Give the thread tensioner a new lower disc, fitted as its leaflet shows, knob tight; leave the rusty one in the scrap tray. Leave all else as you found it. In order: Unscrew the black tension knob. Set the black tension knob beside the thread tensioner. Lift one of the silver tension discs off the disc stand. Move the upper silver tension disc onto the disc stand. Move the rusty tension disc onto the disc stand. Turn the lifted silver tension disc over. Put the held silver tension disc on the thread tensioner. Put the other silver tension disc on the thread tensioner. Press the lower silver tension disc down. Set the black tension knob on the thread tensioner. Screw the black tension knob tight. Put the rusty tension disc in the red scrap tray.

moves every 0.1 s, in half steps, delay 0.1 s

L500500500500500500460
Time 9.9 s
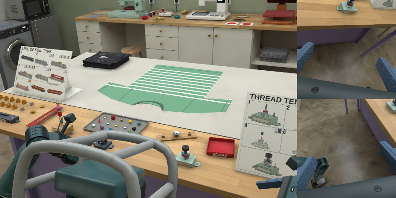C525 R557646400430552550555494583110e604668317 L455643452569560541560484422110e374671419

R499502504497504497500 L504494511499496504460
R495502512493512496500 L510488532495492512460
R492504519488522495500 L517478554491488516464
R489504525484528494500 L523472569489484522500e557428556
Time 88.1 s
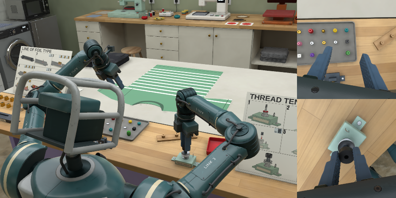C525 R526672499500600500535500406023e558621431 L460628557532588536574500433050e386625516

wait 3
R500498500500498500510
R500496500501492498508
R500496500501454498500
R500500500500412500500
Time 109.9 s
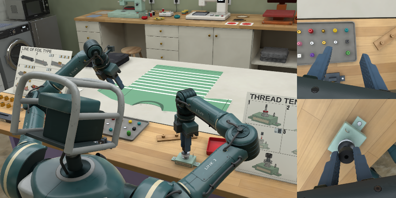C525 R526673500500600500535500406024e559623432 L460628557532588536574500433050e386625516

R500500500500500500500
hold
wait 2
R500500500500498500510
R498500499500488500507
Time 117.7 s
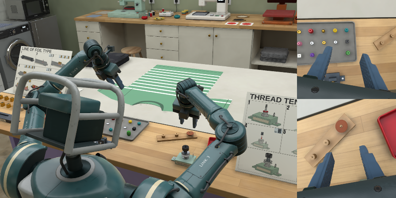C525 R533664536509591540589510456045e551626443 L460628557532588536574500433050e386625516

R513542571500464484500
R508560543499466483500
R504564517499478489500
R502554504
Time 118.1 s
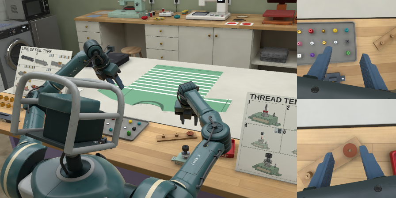C525 R535674546510591541597500477045e544632450 L460628557532588536574500433050e386625516

R501532498
hold
hold
hold
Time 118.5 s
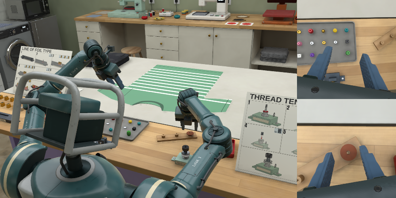C525 R535678546510591541597500477045e545634450 L460628557532588536574500433050e386625516

R502514501500500500497
R503528503
R504532501500500500497
R503524500
R498516499
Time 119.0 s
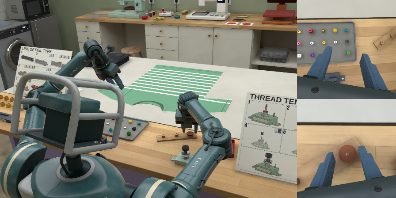C525 R535682547510591541597500477042e546636450 L460628557532588536574500433050e386625516

R498510499
hold
R500500500500500500497
hold
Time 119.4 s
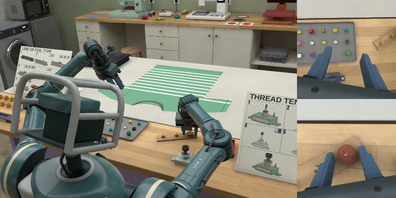C525 R535685546510591541597500477039e546637450 L460628557532588536574500433050e386625516

R500500500500500500497
hold
R500500500500500500497
hold
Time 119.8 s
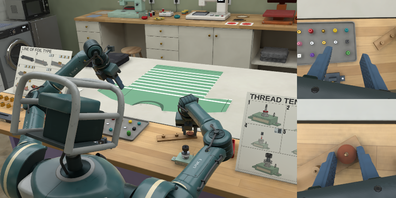C525 R535685546509591541597500477036e546637450 L460628557532588536574500433050e386625516

R500500500500500500497
hold
R500500500500500500497
hold
R500500500500500500497
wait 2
R500480500
R503458500
R507442495499504502500
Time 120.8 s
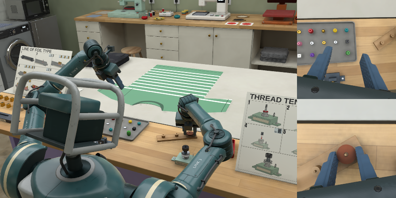C525 R535684546510591541597500477032e546637450 L460628557532588536574500433050e386625516

R513446485496510502500
R521462478495520503500
R527484471492530506500
R531496466489534507500
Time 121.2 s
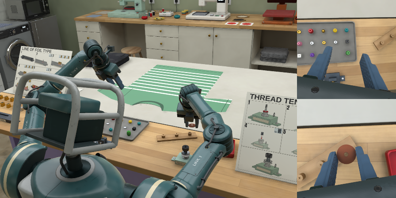C525 R538673544511592539595501470032e546631449 L460628557532588536574500433050e386625516

R534500463489534507500
R535500462490534505500
R534500460490536505500
R534500460489536507500
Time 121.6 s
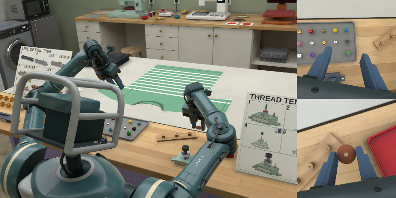C525 R546672535516595528583502445032e549630445 L460628557532588536574500433050e386625516

R532500462489534507500
R535504464489534507500
R534506466489534507500
R534514469490528505500
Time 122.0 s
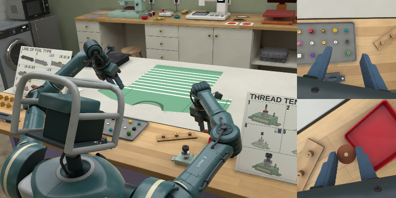C525 R552672528517597518569502427032e551629444 L460628557532588536574500433050e386625516

R537518471495520503500
R539524475
R533526483500504500500
R518518491
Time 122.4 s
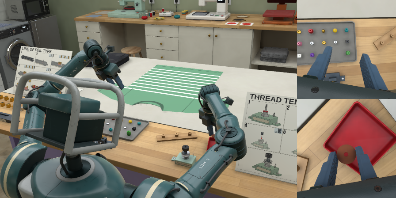C525 R561677522516598512557500418032e555631440 L460628557532588536574500433050e386625516

R507506498
hold
hold
R501516496e504498495
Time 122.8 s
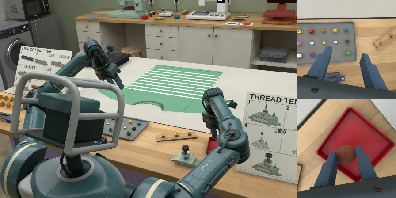C525 R562678521517598512556500417032e555632440 L460628557532588536574500433050e386625516

R505530491
R504536493
R501532496
R500524500
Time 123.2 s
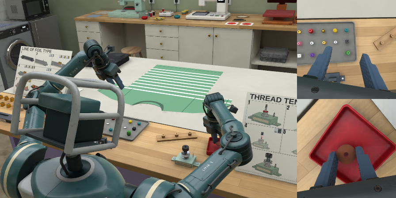C525 R563684520517598512556500417032e557633438 L460628557532588536574500433050e386625516

R500514500
R500506500
hold
hold
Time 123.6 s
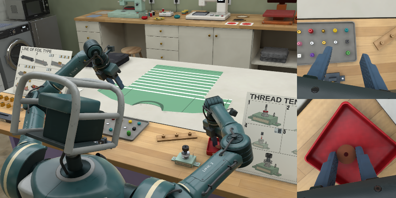C525 R563687520517598512556500417032e557634438 L460628557532588536574500433050e386625516

hold
R500500500500500500508
hold
hold
hold
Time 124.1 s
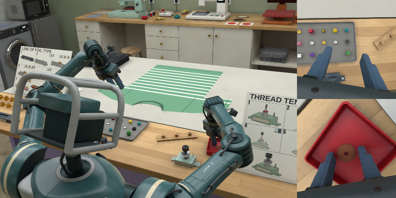C525 R563687520517598512556500417040e557634438 L460628557532588536574500433050e386625516

R500486500
R500462500
R495438503501494498520
R486424504504488495500
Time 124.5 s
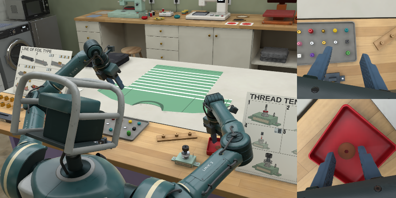C525 R562680520517598512558500418040e557631438 L460628557532588536574500433050e386625516

R478420505506480492500
R472422505512472489500
R468426504513468488500
R466428506514466486500
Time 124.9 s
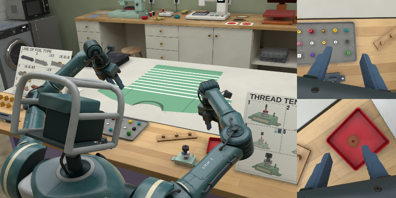C525 R557663521521595523572501430060e557624435 L460628557532588536574500433050e386625516

R469436505512470489500
R475450505509476492500
R485470503507486495500
R493486502
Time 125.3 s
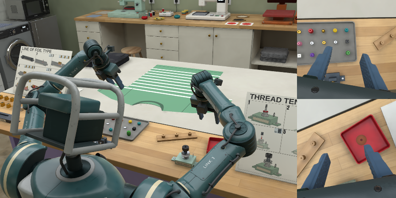C525 R551653522522592533583500444060e557620432 L460628557532588536574500433050e386625516

hold
hold
hold
hold
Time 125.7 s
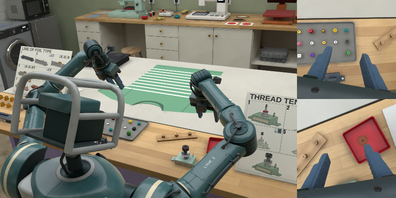C525 R551652522522591534583500444060e557620432 L460628557532588536574500433050e386625516

hold
hold
hold
hold
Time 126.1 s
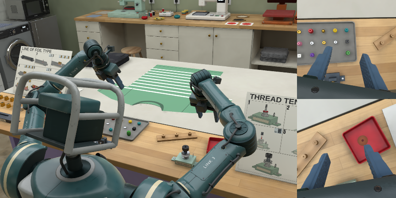C525 R551652522522591534583500444060e557620432 L460628557532588536574500433050e386625516

done
